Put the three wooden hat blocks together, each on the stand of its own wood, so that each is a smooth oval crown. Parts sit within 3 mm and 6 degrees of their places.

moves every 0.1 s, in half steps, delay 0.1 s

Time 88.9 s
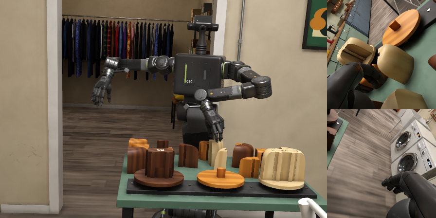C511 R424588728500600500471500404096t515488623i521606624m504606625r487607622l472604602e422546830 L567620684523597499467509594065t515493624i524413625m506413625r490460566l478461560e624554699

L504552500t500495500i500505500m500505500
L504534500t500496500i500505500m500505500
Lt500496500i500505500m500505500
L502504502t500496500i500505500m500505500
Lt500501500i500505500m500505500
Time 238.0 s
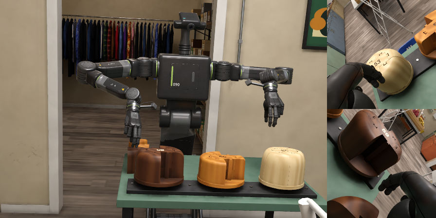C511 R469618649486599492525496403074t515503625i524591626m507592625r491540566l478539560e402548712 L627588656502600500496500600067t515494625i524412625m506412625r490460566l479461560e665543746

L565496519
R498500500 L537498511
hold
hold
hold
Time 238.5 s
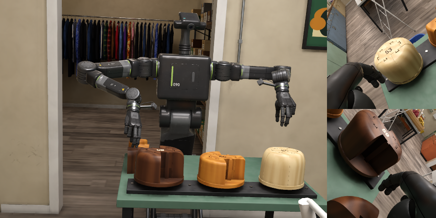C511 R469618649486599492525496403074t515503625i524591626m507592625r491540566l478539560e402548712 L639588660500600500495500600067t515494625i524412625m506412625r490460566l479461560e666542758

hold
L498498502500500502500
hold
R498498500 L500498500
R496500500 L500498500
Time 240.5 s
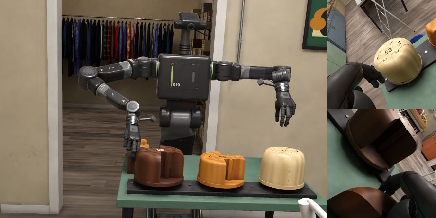C511 R469634649486599492525496403055t515511625i524581626m506580625r491540566l478539560e405555709 L639588660499600500495500600067t515494625i524412625m506412625r490460566l479461560e666542758

Ri500495500
Rt500500499i500499500m500499500
Rt501517498i499492499m499491498r499500499l501500499
Rt502534493i498484497m499484496r500500497l501500497
Rt504545487i498477494m499478493
Rt503543487r500500497
R500486498t504544486i498476494m500477493r500500497l501501497
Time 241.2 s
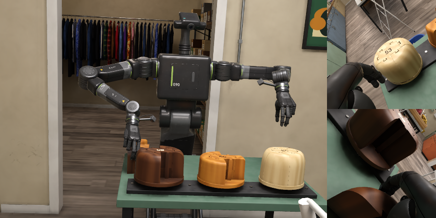C511 R469634649486599492525496403050t515513624i524577626m506579625r490540564l479539558e405555709 L639588660499600500495500600067t515494625i524412625m506412625r490460566l479461560e666542758

R502464496
R505434490r500500497
R511408483r500500497l500500498
R516392475e503454488
R522388469r500501497l500500498
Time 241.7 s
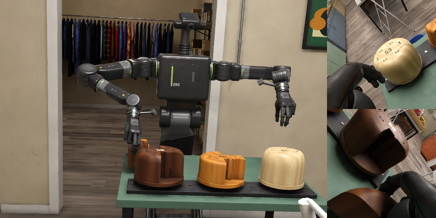C511 R470623647486599492525496403049t515513624i525576625m507578625r491540560l479540554e404550710 L638588660500600500495500600067t515494625i524412625m506412625r490460566l479461560e666542758

R524392466500502500500
R529394458
R534404450r499501499l500501499
R538410441e539460453
R547426429498502500500e554462442
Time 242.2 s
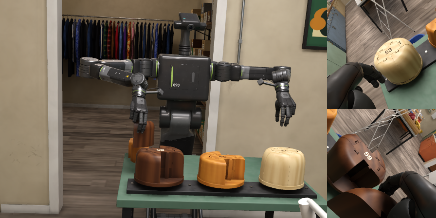C511 R477597638485599492524495403049t515513624i525576625m507578625r490541557l479540552e408540703 L639588660500600500495500600067t515494625i524412625m506412625r490460566l479461560e666542758

R554444418t504545485r500501499l500501499e565470436
R560470412498502500500e575486433
R560482410e579494437
R563492408496502498500e584500440
R561498408496504498500e592504442
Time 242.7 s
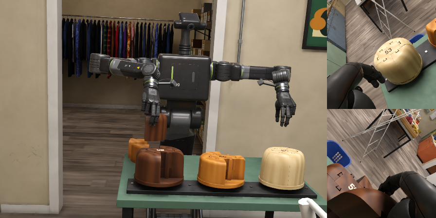C511 R491585617485599491523495403049t515513624i525576625m507578625r490542556l478542551e425534688 L639588660500600500495500600067t515494625i524412625m506412625r490460566l479461560e666542758

R558500412e592504450
R554500418
R543504435496502500500
R525514460
R509516483
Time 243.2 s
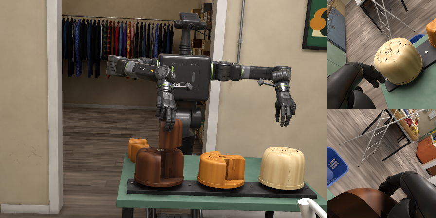C511 R506586596486599491521494402049t515513624i525576625m507578625r490542556l478542551e447535676 L639588659499600500495500600067t515494625i524412625m506412625r490460566l479461560e666542758

R498508496
hold
hold
hold
hold
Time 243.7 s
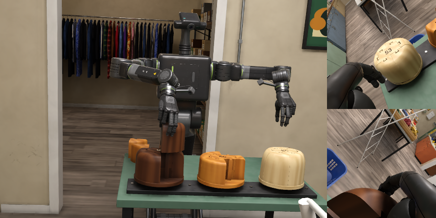C511 R507589593485598490520493402049t515513624i525576625m507578625r490542556l478542551e449537675 L638588660500600500495500600067t515494625i524412625m506412625r490460566l479461560e666542758

R498502502500500498500
R498506502502502496500
R496508504
R496508504502502496500
R496508504
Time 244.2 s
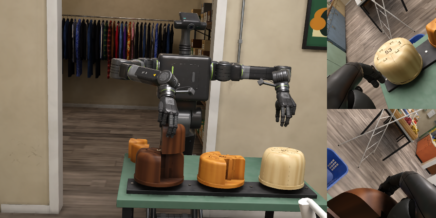C511 R507590593487599491519493402049t515513624i525576625m507578625r490542556l478542551e449538675 L639588660499600500495500600067t515494625i524412625m506412625r490460566l479461560e666542758

R498506502502502498500
R498504502
R498502502
R498502502
R498504502t505545485r500501500
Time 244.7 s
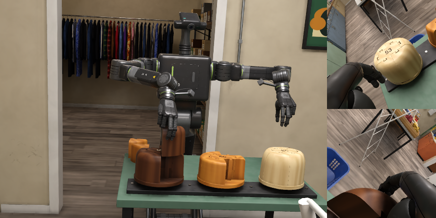C511 R507592593488599492518495402049t515513624i525576625m507578625r490542556l478542551e450539675 L639588660499600500495500600067t515494625i524412625m506412625r490460566l479461560e666542758

R498506504
R498508504
R498508502
R498504502
hold
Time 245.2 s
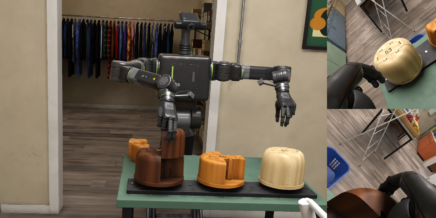C511 R507595593488599493518495402049t515513624i525576625m507578625r490543556l478542551e450541675 L639588660499600500495500600067t515494625i524412625m506412625r490460566l479461560e666542758

hold
hold
R498496502
hold
hold
R498494504
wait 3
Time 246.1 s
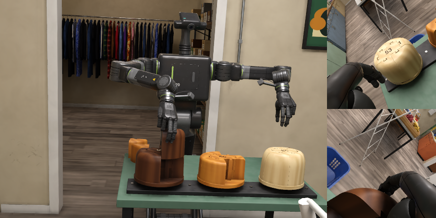C511 R507595593488599492518495402049t515513624i525576625m507578625r490543556l478542551e449541675 L639588660499600500495500600067t515494625i524412625m506412625r490460566l479461560e666542758

R496514502502500498500
R496534500504500498500
R498552500504500498500
R498556500t504535491i497482496m499483495e512524497
R498544502t501512499i499494499m499494499
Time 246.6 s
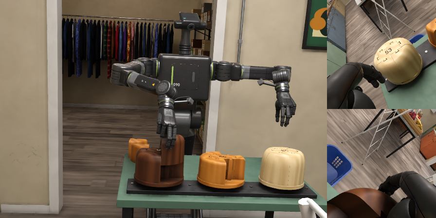C511 R507603593488599495518497402049t515513624i525576625m507578625r490543556l478542551e450544675 L639588660499600500495500600067t515494625i524412625m506412625r490460566l479461560e666542758

R498528502t500499500i500501500m500501500
Ri501501500
Rt500499500i500502500m501502500
Rt500499500i500502500m500502500
Rt500495499i500506500m500506500r500499502l500499501
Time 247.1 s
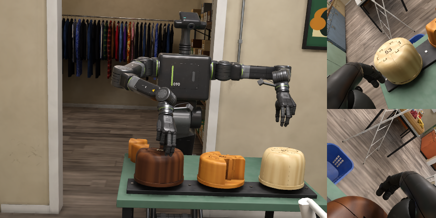C511 R507608593489599494518497402052t516511624i525578625m507579625r490543556l478542551e451547675 L639588660499600500495500600067t515494625i524412625m506412625r490460566l479461560e666541758

R498500502t500492499i500510500m499511500r500497503l501497503
Rt500493500i499509500r500498506l501498505
Rt500497500m499505500r500499504
Rm499500500r500500503l500500502
R496494504m500499500r500500502l500500503 L498494504
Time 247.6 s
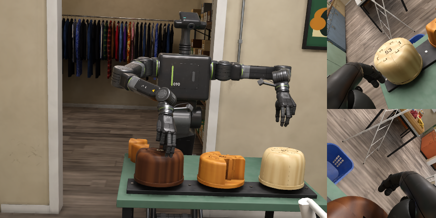C511 R507608593489599495518497402071t515503624i524589625m506590625r490541561l479539556e451547675 L639588660499600500495500600067t515494625i524412625m506412625r490460566l479461560e666541758

R487482509r500500502 L501480508500498498500
R475470518500502498500r500500502l500500503 L509470515500494494500
R449462539r500500502 L526488536499488488500e500502534
R422462557502504496500r500500502e409476536 L540522557499482482500t500503500i500498500m500498500e500502556
R407462568502504496500e396474547 L544558565499480482500e498500562
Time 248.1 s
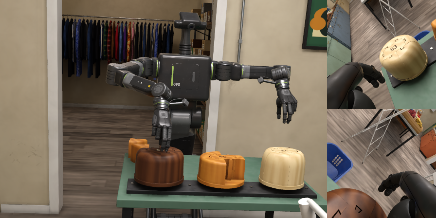C511 R500603598489599495517497402070t515504624i524589625m506589625r490541564l478539559e445545677 L643586664505600500490501599067t515494625i524412625m506412625r490460566l479461560e666541760

R407462570502504496500r500500501e402476555 L536576555499484484500t500502500m500498500e497496546
R407468568502504496500e407484562 L533592546501486486500e498498530
R407470566504504496500e411486566 L529594540501488486500
R405472565504504496500e415488574 L526590536501488488500
R405474567504504496500e420490581 L518578529501490490500
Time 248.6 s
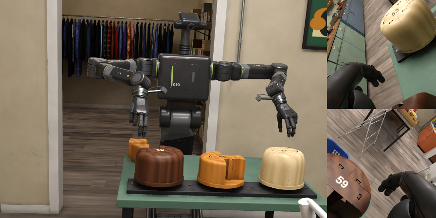C511 R477595614492600496513497401070t515504624i524589625m506589625r490541566l478539559e420540691 L652607677518598502477503597071t515496625i524410625m507410625r490460566l479461560e665540771

R405474567502506494500 L511558519
R405476569 L503538508
R403478569502504496500 L500518502
R405484567504504496500
R405488567504504494500
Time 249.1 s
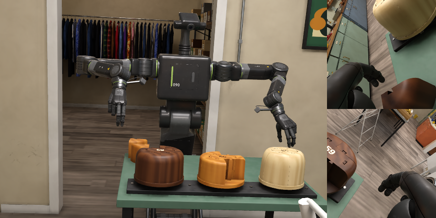C511 R454589631496600498509498400070t515504624i524589625m506589625r490541566l478539559e401539713 L655618680521598503473503596071t515496625i524410625m507410625r490460566l479461560e665541770

R407492568502504496500
R411496564502504496500
R420500558502504496500
R437500544 L500500500
R460500527502502498500
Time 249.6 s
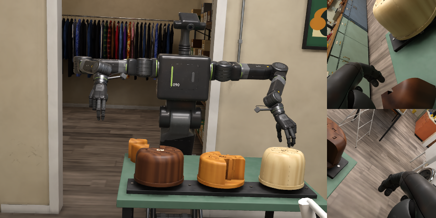C511 R433588646499600499506499400070t515504624i524589625m506589625r490541566l478539559e392541738 L655618680521598503473503596071t515496625i524410625m507410625r490460566l479461560e665541770

R481500513
hold
hold
R500498498
hold
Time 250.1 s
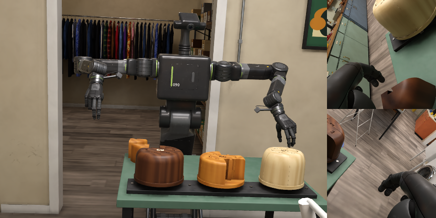C511 R428588650500600500505500400070t515504624i524589625m506589625r490541566l478539559e391542744 L655618680521598503473503596071t515496625i524410625m507410625r490460566l479461560e665541770

hold
R500500498
R500500496 L498500496
L498500494
R500500496
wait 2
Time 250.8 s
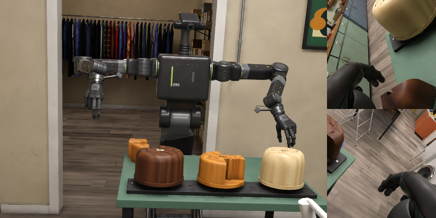C511 R428588649500600500505500400070t515504624i524589625m506589625r490541566l478539559e391542744 L654618679521598503473503596071t515496625i524410625m507410625r490460566l479461560e665541769

R500500500
L500508500
L500528500
L500548498t500496500i500504500m500504500
L500562498i500505500m500505500
L502558498498498500500t500496500m500505500
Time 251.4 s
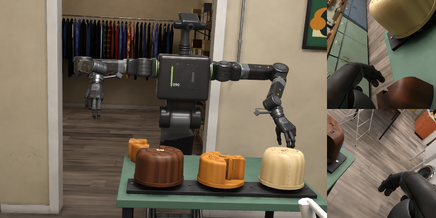C511 R428588650500600500505500400070t515504624i524589625m506589625r490541566l478539559e391542744 L654623680521598503473503596070t515496625i524411625m507411625r490460566l479461560e666542767

L500544500t500496500i500505500m500505500
L500526500t500496500i500505500m500505500
Lt500496500i500505500m500505500
Lt500496500i500505500m500505500
Lt500496500i500505500m500505500
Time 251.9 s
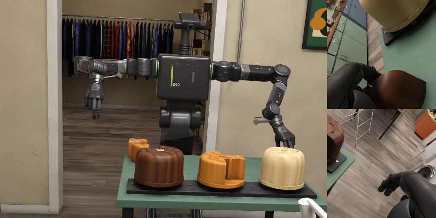C511 R428588649500600500505500400070t515504624i524589625m506589625r490541566l478539559e391542744 L654633679521598502472504596057t515490625i524418625m506418626r490460566l479461560e666544762

Lt500496500i500505500m500500499
Lt500501500i500505500
Lt500496499i499502499m500503499
Lt501479497i499510498m500512498r500500498l500499498
L500500500t503462490i498517496m499519495r500500497l500500497
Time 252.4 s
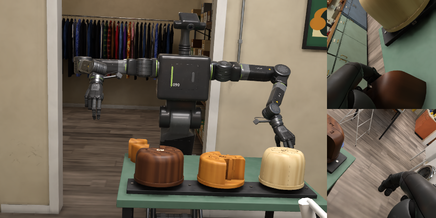C511 R428588649500600500505500400070t515504624i524589625m506589625r490541566l478539559e391542744 L655633679521598502472504596050t515488624i524424625m506421625r490460566l479461560e666544762

Lt504456486i498522495m499521494l501500497
Lr500500497l501500497
L500498498t504456485i498523494m499523493r500500497
L499482492l500500498
L495458486500496500500r500500497l500500498
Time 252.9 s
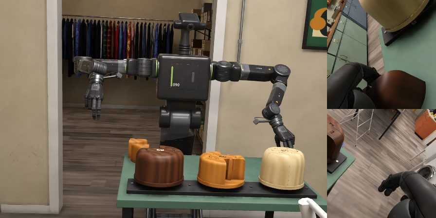C511 R428588649500600500505500400070t515504624i524589625m506589625r490541566l478539559e391542744 L654633680521598502472504596046t516485624i524425625m506422625r490460561l479461555e666544762

L486430467500492500500
L479410450500488500500t503456485r500499497l500499498
L472398436500486500500
L473398434502484500500
L471402432502482500500r499499498l500499499
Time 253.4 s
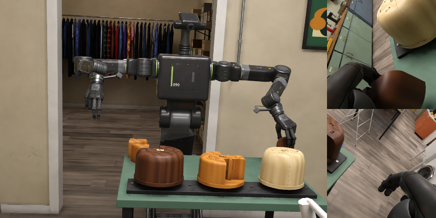C511 R428588650500600500505500400070t515504624i524589625m506589625r490541566l478539559e391542744 L650614669521598504464504593046t516485625i524425625m506422625r490459558l479460553e666544759

L473406430500482500500
L471406428500482500500e488492411
L471408426500482500500r500498499l500499499e481484404
L468410420500480500500e473478396
L466420417502478500500
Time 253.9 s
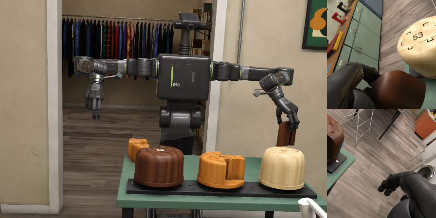C511 R428588649500600500505500400070t515504624i524589625m506589625r490541566l478539559e391542744 L644593653519598507451503587046t515485625i524425625m506422625r490458556l478459551e664543739

L464432411502476500500
L461444403500476500500
L457466395500474500500
L457486393500472498500
L459508397500474498500e405494395
